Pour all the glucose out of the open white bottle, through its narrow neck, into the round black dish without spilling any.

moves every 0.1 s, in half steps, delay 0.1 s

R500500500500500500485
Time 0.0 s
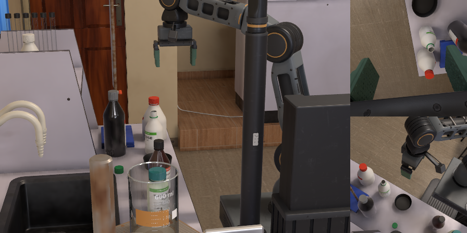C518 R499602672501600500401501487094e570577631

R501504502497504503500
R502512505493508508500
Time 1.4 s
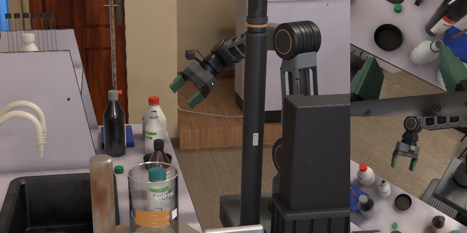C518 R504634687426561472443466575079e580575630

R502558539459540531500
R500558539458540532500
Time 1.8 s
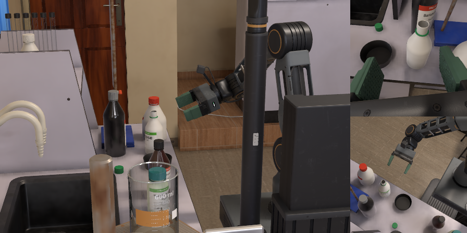C518 R504648696406530483479487597079e576578644

R500536524474522520500
R498524516483516512500
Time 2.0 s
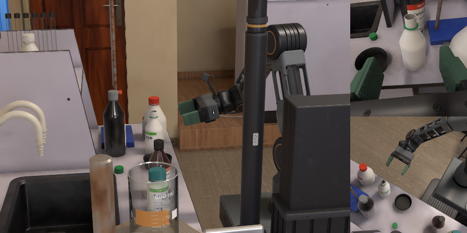C518 R504651699403523488487494599079e575579647

R500514509490508507500
hold
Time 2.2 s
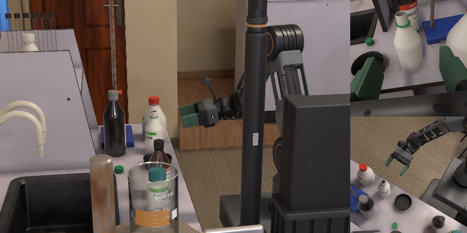C518 R504654700402518492492499600079e574581651

hold
hold
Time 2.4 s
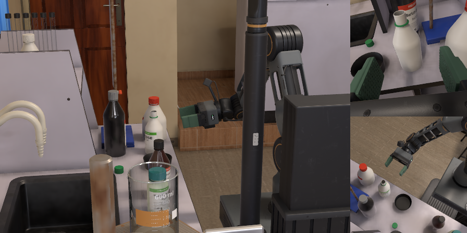C518 R504654700402517492492500600079e573581652

R489506496
R476514495
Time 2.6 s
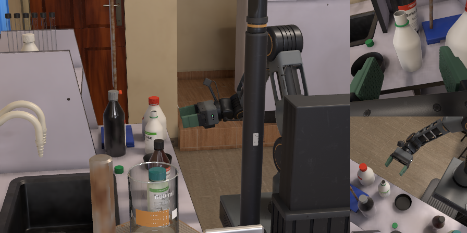C518 R503654700402518492492500600079e573581652

R462522493503498501500
R452526491503496501500
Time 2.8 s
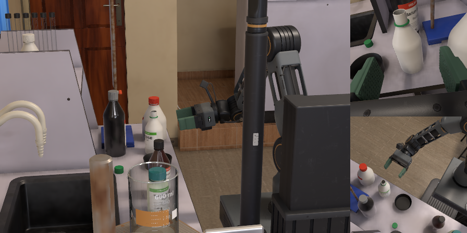C518 R499657699402517492491499600079e570583654

R449530488500496500500
R447532489
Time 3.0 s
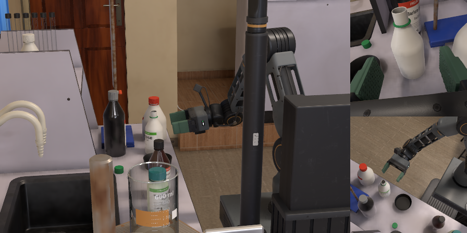C518 R495659698402517490490499599079e569584655

R449530490500498500500
R451528489500496500500
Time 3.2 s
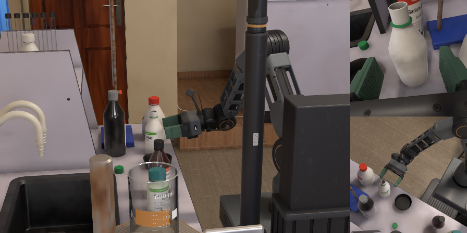C518 R487664697402517489489499599079e563587659

R456526491
R463522495
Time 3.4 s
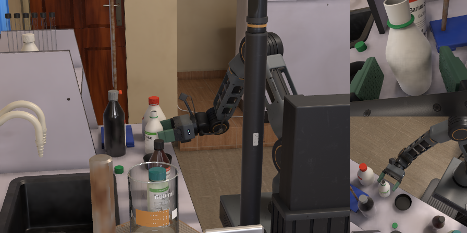C518 R482667696402518488487499599079e559589660

R473516494
R483510497498498501500
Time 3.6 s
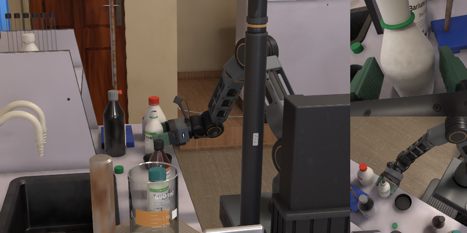C518 R479669695402518488487499599079e557591661

R493506499
R497502499500500500500
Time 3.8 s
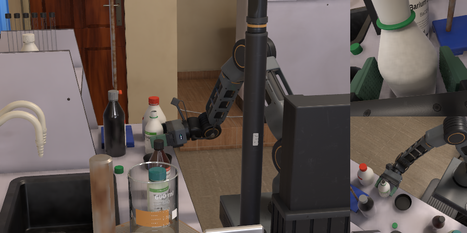C518 R478669695402517487487500599079e556592662

hold
R500500500500500500460
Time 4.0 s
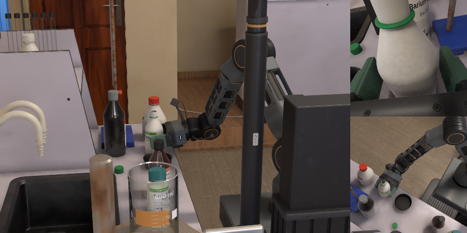C518 R478669695402517487487500599079e556591662

R501500502500500500460
R500500500500500500460
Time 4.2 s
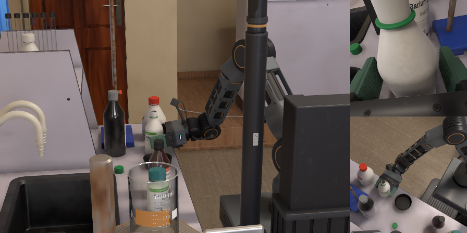C518 R478670695402517487487500599079e556591662

hold
R500500500500500500460
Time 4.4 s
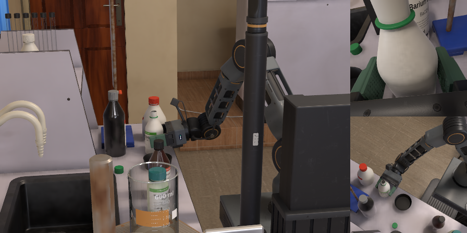C518 R478669695402517487487500599061e556591662

R500500500500500500460
R500500500500500500490
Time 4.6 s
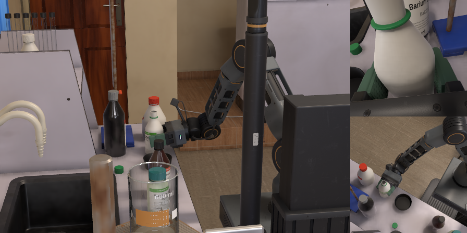C518 R478669695402517487487500599057e556591662

R500500500500500500490
R500500500500500500490
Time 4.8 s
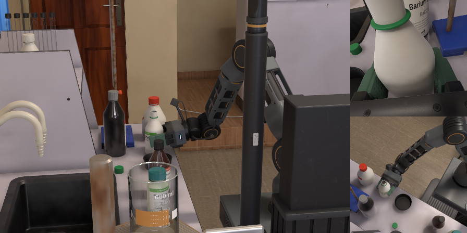C518 R478669695402517487487500599057e556592662

hold
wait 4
R501486502503500501500
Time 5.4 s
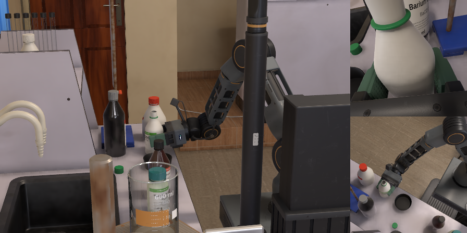C518 R478669695402517487487500599057e556592662

R501474502507498501500
R501466497520498504500
